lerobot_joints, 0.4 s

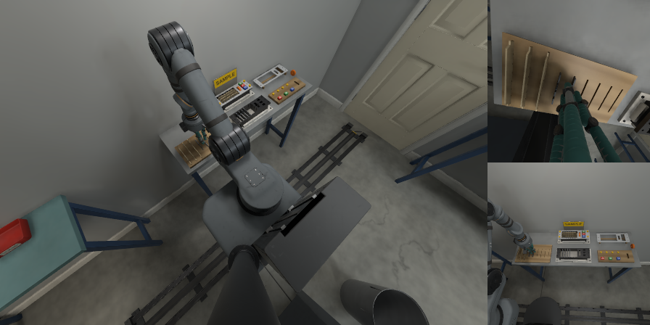R joints 2 0 45 125 -1 12 -68, 521 -15 25, 0 1 -100, 87 -49 0, 18. Torso joints 864. Base. Camera -13 130 799, 32 -27 -91, -64 -77 0
{"j1.pos": 2.1, "j2.pos": 0.1, "j3.pos": 44.9, "j4.pos": 124.7, "j5.pos": -1.0, "j6.pos": 12.1, "j7.pos": -67.6, "grip.pos": 14, "t1.pos": 863.6, "forward.pos": 0.0, "left.pos": 0.0, "turn_left.pos": 0.0}

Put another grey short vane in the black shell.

{"j1.pos": 2.0, "j2.pos": 0.1, "j3.pos": 45.6, "j4.pos": 124.5, "j5.pos": -0.8, "j6.pos": 11.6, "j7.pos": -67.5, "grip.pos": 0, "t1.pos": 863.6, "forward.pos": 0.0, "left.pos": 0.0, "turn_left.pos": 0.0}
